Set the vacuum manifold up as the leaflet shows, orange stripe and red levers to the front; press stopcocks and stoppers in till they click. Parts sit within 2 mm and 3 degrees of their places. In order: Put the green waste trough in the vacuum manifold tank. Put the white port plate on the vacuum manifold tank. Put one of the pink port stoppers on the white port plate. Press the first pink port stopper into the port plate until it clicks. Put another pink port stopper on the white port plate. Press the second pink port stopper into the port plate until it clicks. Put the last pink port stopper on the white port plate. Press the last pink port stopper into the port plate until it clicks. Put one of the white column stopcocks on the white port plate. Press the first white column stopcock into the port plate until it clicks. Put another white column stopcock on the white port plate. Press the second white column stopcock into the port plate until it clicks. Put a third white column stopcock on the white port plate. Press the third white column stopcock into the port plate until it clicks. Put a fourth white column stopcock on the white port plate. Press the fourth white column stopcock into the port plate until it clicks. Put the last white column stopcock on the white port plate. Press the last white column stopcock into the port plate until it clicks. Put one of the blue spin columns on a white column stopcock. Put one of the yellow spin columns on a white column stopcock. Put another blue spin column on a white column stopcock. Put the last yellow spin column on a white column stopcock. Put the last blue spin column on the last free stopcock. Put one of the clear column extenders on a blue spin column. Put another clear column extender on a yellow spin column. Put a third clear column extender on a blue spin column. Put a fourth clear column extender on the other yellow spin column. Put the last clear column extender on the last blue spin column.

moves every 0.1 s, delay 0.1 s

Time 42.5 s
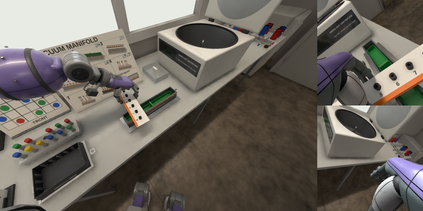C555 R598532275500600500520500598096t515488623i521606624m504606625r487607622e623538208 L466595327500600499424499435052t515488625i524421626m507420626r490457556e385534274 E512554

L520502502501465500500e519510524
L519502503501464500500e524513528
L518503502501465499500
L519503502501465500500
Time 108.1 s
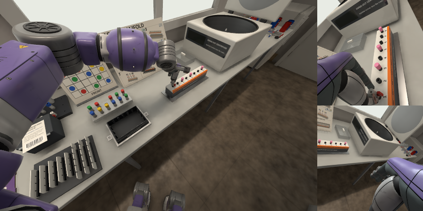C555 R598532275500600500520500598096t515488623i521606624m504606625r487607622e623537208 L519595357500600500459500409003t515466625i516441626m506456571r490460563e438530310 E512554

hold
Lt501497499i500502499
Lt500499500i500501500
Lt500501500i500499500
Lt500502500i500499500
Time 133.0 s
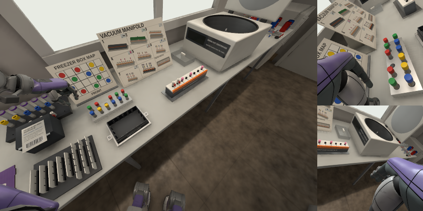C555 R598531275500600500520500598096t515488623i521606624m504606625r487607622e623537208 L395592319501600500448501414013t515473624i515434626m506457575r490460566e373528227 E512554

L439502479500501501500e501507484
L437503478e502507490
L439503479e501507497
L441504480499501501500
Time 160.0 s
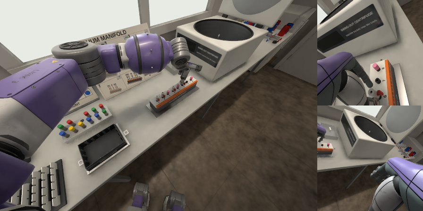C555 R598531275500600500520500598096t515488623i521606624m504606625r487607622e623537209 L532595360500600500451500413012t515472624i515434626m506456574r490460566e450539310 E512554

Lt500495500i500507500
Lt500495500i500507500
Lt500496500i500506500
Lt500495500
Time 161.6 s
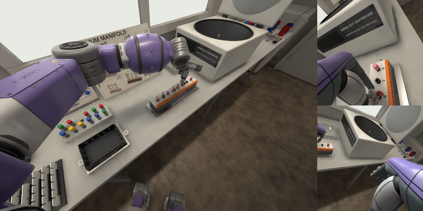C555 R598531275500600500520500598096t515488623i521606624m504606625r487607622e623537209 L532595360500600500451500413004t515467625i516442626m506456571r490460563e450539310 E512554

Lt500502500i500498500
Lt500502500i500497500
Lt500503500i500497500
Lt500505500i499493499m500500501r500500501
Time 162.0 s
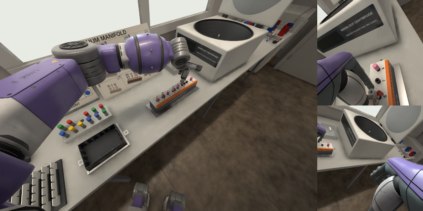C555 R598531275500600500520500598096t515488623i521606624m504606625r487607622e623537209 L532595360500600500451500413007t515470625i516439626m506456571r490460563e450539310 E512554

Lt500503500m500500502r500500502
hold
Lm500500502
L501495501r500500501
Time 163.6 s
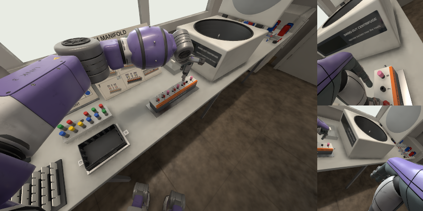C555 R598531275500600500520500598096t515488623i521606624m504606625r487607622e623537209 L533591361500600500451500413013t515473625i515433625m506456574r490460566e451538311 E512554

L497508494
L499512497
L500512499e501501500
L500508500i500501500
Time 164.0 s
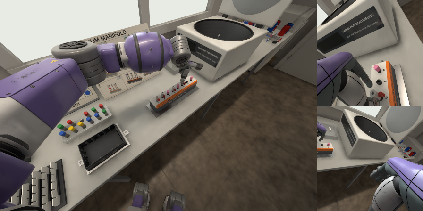C555 R598531275500600500520500598096t515488623i521606624m504606625r487607622e623537209 L532595359500600500451500413013t515473625i515433625m506456574r490460566e450539310 E512554

hold
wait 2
Lt500494500i500504500
hold
Lt500494500i500505500
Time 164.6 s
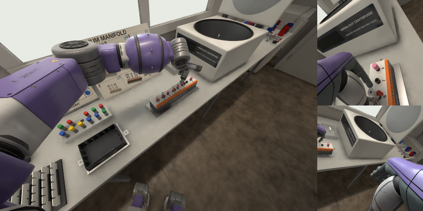C555 R598531275500600500520500598096t515488623i521606624m504606625r487607622e623537209 L532595360500600500451500413010t515470625i515435625m506456574r490460566e450539311 E512554

Lt500494500i500505500
Lt500495500i500505500
Lt500499499i500505500
Lt500496498i500502499
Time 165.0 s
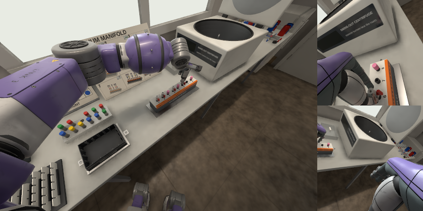C555 R598531275500600500520500598096t515488623i521606624m504606625r487607622e623537209 L532595360500600500451500413003t515466625i515440626m506456574r490460566e450539311 E512554

Li501503499m500500498r500500498
Lt501495499m500500497
Lr500500497
hold
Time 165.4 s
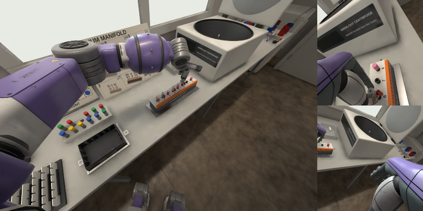C555 R598531275500600500520500598096t515488623i521606624m504606625r487607622e623537209 L532595360500600500451500413002t515465624i516440626m506456572r490460564e450539311 E512554

hold
L499500499500499500500
hold
L499500499500499500500
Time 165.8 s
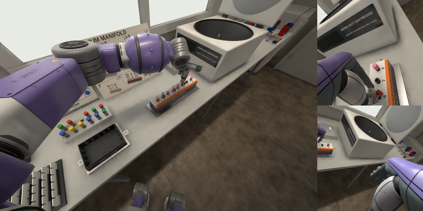C555 R598531275500600500520500598096t515488623i521606624m504606625r487607622e623537209 L532595359500600500452500412002t515465624i516440626m506456571r490460563e450539311 E512554

hold
hold
hold
Lt500498500i500502500
Lt500501500i500501500
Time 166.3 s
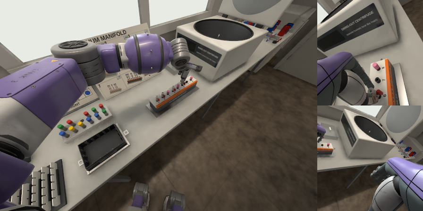C555 R598531275500600500520500598096t515488623i521606624m504606625r487607622e623537209 L532595359500600500453500412002t515465625i516440626m506456571r490460563e450539310 E512554

Li500499500
Lt500502500i500498500
Lt500502500i500497500
Lt500503500i500497500
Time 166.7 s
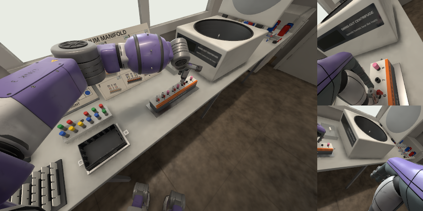C555 R598531275500600500520500598096t515488623i521606624m504606625r487607622e623537209 L532595359500600500452500412004t515467625i516438626m506456571r490460563e450539311 E512554

Lt500506500i499495500m500500501r500500501
Lm500500502r500500502
Lr500500503
Lm500500502
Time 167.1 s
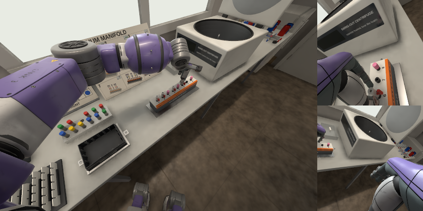C555 R598531275500600500520500598096t515488623i521606624m504606625r487607622e623537209 L532595359500600500452500412012t515472625i515434626m507456573r490460564e450539311 E512554

Li500500499
hold
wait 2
L501495501
L501487501
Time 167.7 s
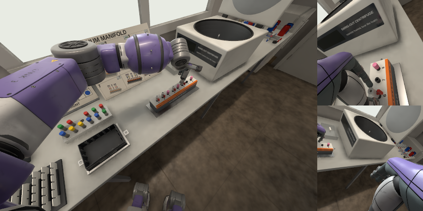C555 R598531275500600500520500598096t515488623i521606624m504606625r487607622e623537209 L532595359500600500452500412013t515473625i515434625m507456574r490460566e450539311 E512554

L503484505
L507491512
L508498514
hold
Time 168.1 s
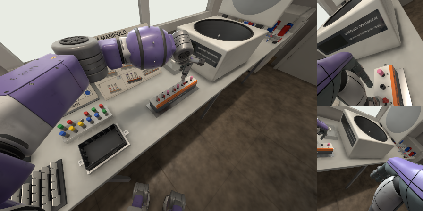C555 R598531275500600500520500598096t515488623i521606624m504606625r487607622e623537209 L534591363500600500452500412013t515473625i515434625m507456574r490460566e453537311 E512554

hold
hold
L500500500
hold
L499500497
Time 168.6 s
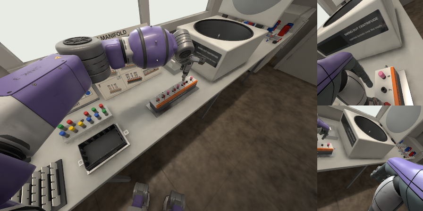C555 R598531275500600500520500598096t515488623i521606624m504606625r487607622e623537209 L534591364500600500453500412013t515473625i515434625m507456574r490460566e454537311 E512554

L495500491
L493502489
L495506491
L498509495
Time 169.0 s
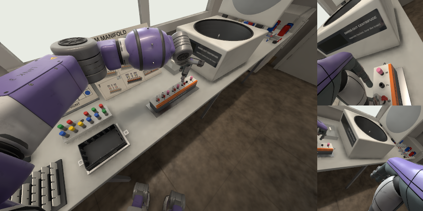C555 R598531275500600500520500598096t515488623i521606624m504606625r487607622e623537209 L533592360500600500453500412013t515473625i515434625m507456574r490460566e450538311 E512554

L499511498
L499509500
hold
hold
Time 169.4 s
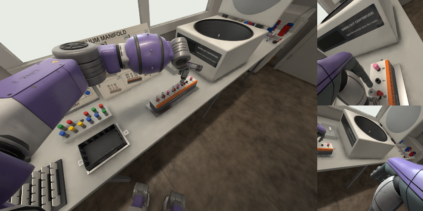C555 R598531275500600500520500598096t515488623i521606624m504606625r487607622e623537209 L532595359500600500452500412013t515473625i515434625m507456574r490460566e450540310 E512554

hold
Lt500494499i500504500
hold
Lt500494500
Li500504500
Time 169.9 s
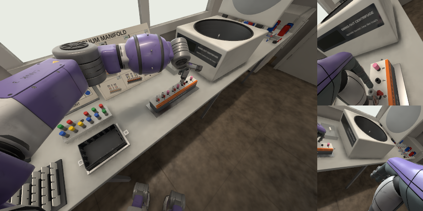C555 R598531275500600500520500598096t515488623i521606624m504606625r487607622e623537209 L532595359500600500452500412006t515467624i515437625m507456574r490460566e450540310 E512554

Lt500497500i500504500
Lt500496500i500504500
Lt500495500i500504500
Lt500497499i500503499
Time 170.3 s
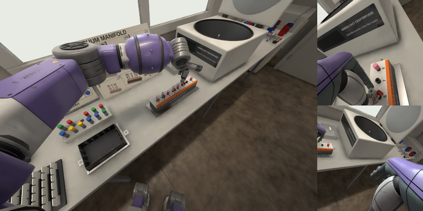C555 R598531275500600500520500598096t515488623i521606624m504606625r487607622e623537209 L532595360500600500452500412002t515465625i515440626m507456574r490460566e450540310 E512554

Lm500500498r500500498
Lm500500497
Li500502499r500500498
hold
hold
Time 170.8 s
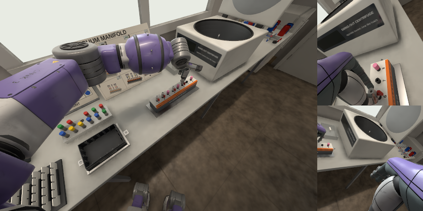C555 R598531275500600500520500598096t515488623i521606624m504606625r487607622e623537209 L532595360500600500452500412002t515465624i516440625m507456571r490460564e450540310 E512554

L500500500500499500500
hold
Lm500500499r500499499
hold
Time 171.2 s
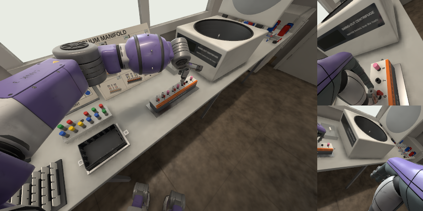C555 R598531275500600500520500598096t515488623i521606624m504606625r487607622e623537209 L532595360500600500453500412002t515465624i516440625m507456571r490460563e450540310 E512554

hold
L500500499
hold
hold
hold
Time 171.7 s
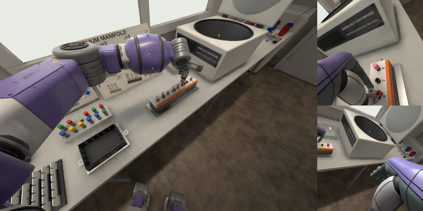C555 R598531275500600500520500598096t515488623i521606624m504606625r487607622e623537209 L532595359500600500453500412002t515465624i516440625m507456571r490459563e450540310 E512554

Lt500499500i500501500
Lt500499500i500500501
Lt500501500i500499500
Lt500502500i500498500
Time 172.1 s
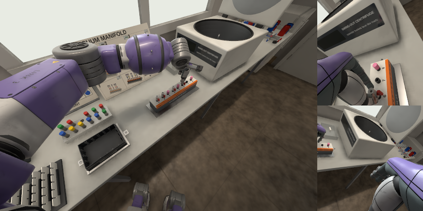C555 R598531275500600500520500598096t515488623i521606624m504606625r487607622e623537209 L532595359500600500453500412003t515466624i516439626m507456571r490459563e450540310 E512554

Lt500503500i500498499
Lt500503500i499497500
Lt500505500i499496500m500500502r500500501
Lr500501502
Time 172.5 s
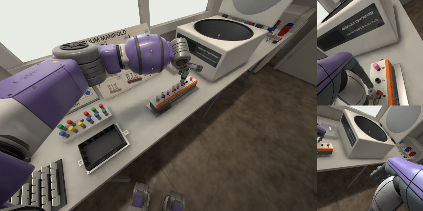C555 R598531275500600500520500598096t515488623i521606624m504606625r487607622e623537209 L532595359500600500453500412008t514469624i515437625m507456571r490459563e450540310 E512554

Li500497500r500501503
Lm500500502
L500496500
L501487501
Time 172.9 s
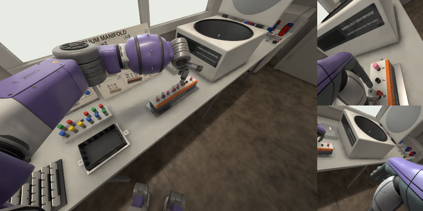C555 R598531275500600500520500598096t515488623i521606624m504606625r487607622e623537209 L532595359500600500453500412012t514472624i515434625m507456574r490460566e450540310 E512554

L503485506
L506491512
L506498513
hold
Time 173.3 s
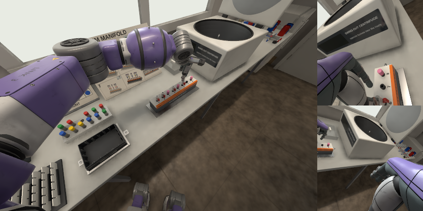C555 R598531275500600500520500598096t515488623i521606624m504606625r487607622e623537209 L534591363500600500453500412012t514472624i515434625m507456574r490460566e453538311 E512554

L501500502
hold
hold
L501504500
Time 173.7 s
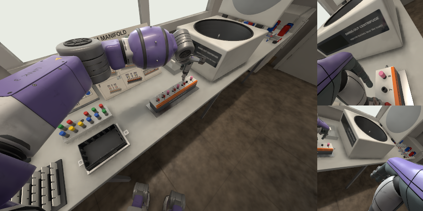C555 R598531275500600500520500598096t515488623i521606624m504606625r487607622e623537209 L534590364500600500453500412012t514472624i515434625m507456574r490460566e454538311 E512554

L501508500
L501509500e502501500
L500511500
L499514500t501501500
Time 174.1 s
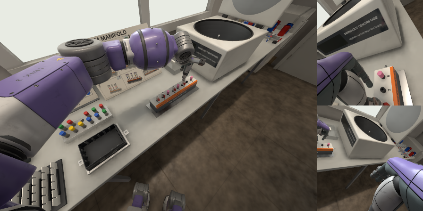C555 R598531275500600500520500598096t515488623i521606624m504606625r487607622e623537209 L535592364501600500453500412012t514472624i515434625m507456574r490460566e454538311 E512554

L499516500
L499516500
L499515500t502501501
L499508500
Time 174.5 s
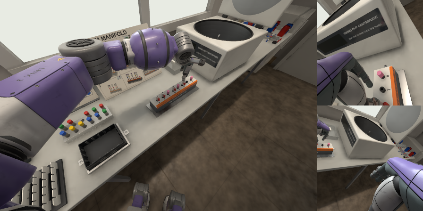C555 R598531275500600500520500598096t515488623i521606624m504606625r487607622e623537209 L535592364501600500453500412012t514472623i515434625m507456574r490460566e455538311 E512554

L499500500
L499493500t503502502
L500487500
L500488500t500501500
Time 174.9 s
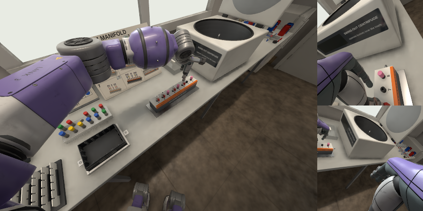C555 R598531275500600500520500598096t515488623i521606624m504606625r487607622e623537208 L534589363500600500453500412014t516473625i515434625m507456574r490460566e454537311 E512554

Lt499499499
hold
hold
L494500498
L485500494
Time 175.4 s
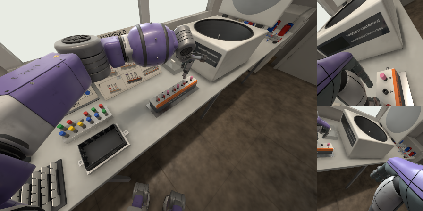C555 R598531275500600500520500598096t515488623i521606624m504606625r487607622e623537208 L534588363500600500453500412013t515472624i515434625m507456574r490460566e453536311 E512554

L472501489500499500500e467498499
L460502484e456498497
L448502480500499500500e444500492
L442502477e440500487
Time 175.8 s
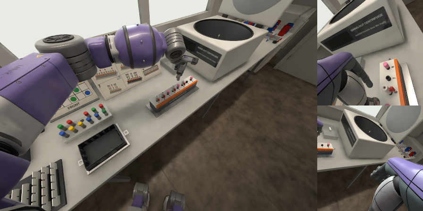C555 R598531275500600500520500598096t515488623i521606624m504606625r487607622e622537209 L521589358500600501454501411013t515472624i515434625m507456574r490460566e435536309 E512554

L439502476e438498481
L438502476499499501500e440497476
L437502476e441497470
L438503475499499500500e444496465
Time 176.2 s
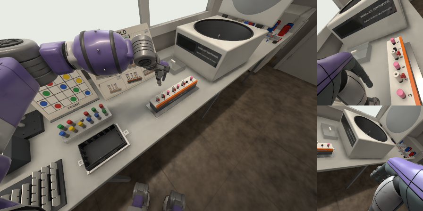C555 R598531275500600500520500598096t515488623i521606624m504606625r487607622e623537209 L496589348500600501455501411013t515472624i515434625m507456574r490460566e410535299 E512554

L439502476e447494460
L438503475e451493455
L439502476499499501500
L438502476
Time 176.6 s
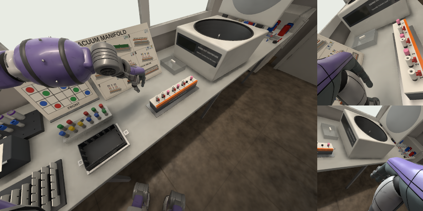C555 R598531275500600500520500598096t515488623i521606624m504606625r487607622e623537209 L470590338500600501456501410013t515472624i515434625m507456574r490460566e389532281 E512554

L439502476
L439502475499499500500
L439502476
L439502477
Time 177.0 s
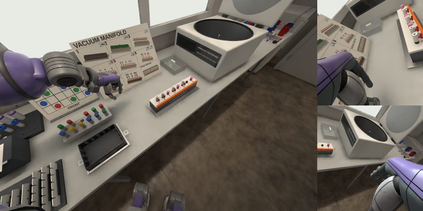C555 R598531275500600500520500598096t515488623i521606624m504606625r487607622e623537209 L445591327500600500457500410013t515472624i515434625m507456574r490460566e376527255 E512554

L438502476500499500500e489486440
L439502476e494488442
L440501477
L438501477499499500500
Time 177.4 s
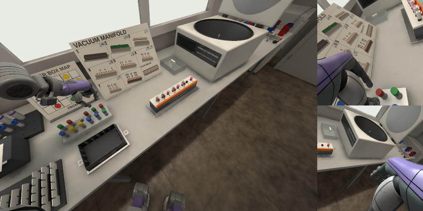C555 R598531275500600500520500598096t515488623i521606624m504606625r487607622e623537209 L419591317501600501458501409013t515472624i515434625m507456574r490460566e373521231 E512554

L438502476e504490458
L439502476500499501500e505498463
L440502476e506504468
L439503476e506509473
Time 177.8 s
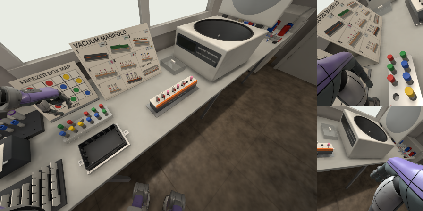C555 R598532275500600500520500598096t515488623i521606624m504606625r487607622e623538209 L393593307500600501460501408013t515472624i515434625m507456574r490460566e375520215 E512554

L439502476499500500500e505513480
L440501477e504513485
L441502476500499500500e503513490
L439502476e501513497
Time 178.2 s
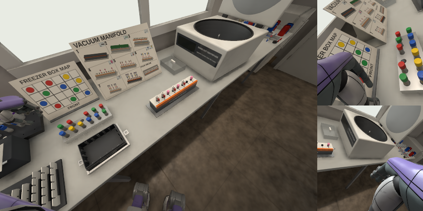C555 R598531275500600500520500598096t515488623i521606624m504606625r487607622e623537209 L368593297501600500460501408013t515472624i515434625m507456574r490460566e377526208 E512554

L440503476e499513504
L442504478
L454508482499499501500
L469510488
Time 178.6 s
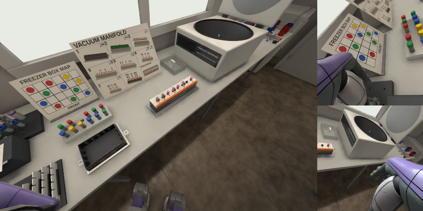C555 R598531275500600500520500598096t515488623i521606624m504606625r487607622e623537209 L344594287501600501461501408013t515473624i515434625m507456574r490460566e376531212 E512554

L484508494
hold
hold
hold
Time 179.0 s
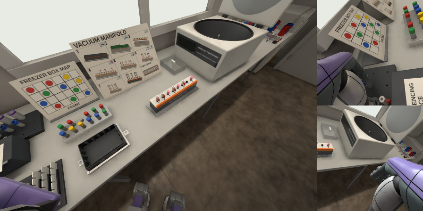C555 R598531275500600500520500598096t515488623i521606624m504606625r487607622e623537209 L338597285501600500462500408013t515473624i515434625m507456574r490460566e375532214 E512554

L500509500
L500517500
L500522500
L500521499
